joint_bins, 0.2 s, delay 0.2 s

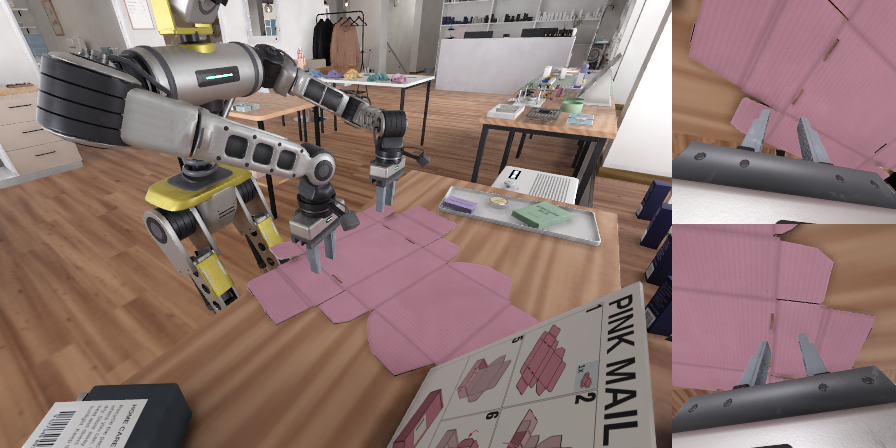R joints 95 29 -119 97 -87 61 -110, 438 -107 840, 0 5 -100, -6 -100 -5, 40. L joints 53 38 -60 96 -116 96 -134, 452 175 840, -1 -5 -100, -6 -100 5, 40. Torso joints 406. Base. Camera 726 -516 1231, -45 72 -52, 86 51 -3

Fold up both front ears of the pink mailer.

117 121 134 90 138 130 97 162 138 113 126 82 128 116 101 162 128 128 128 128
